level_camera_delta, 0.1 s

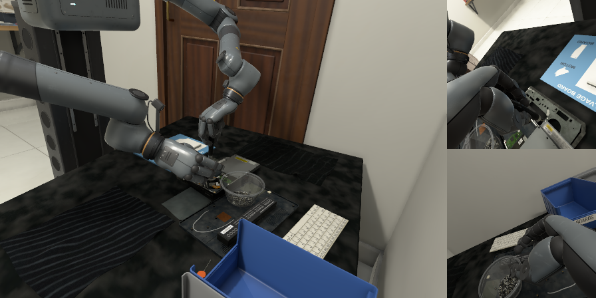R -1 326 571, 72 50 48, 56 -1 -83, 9, tips 17 29 123, 25 64 125, 6 44 75, -13 40 67. L -14 348 779, 1 100 1, 82 -2 57, 8, tips 16 -33 123, 24 -57 124, 6 -58 124, -14 -43 56. Base. Camera 960, 3 44 90, 100 -7 0

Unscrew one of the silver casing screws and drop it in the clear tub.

R500500500500500500499t500500500i500500500m500499500r500501500 L499501499499449499492t505463482i498523488m500517491r500500500 B500500500
